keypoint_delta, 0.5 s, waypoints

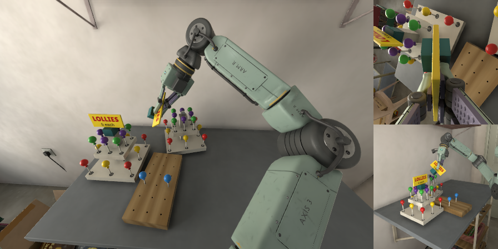R -96 192 393, -56 83 -4, 79 54 30, 4. Base. Camera 471, 0 54 84, 100 0 0

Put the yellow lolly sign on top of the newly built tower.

R527498554503502507497497482 B500500500
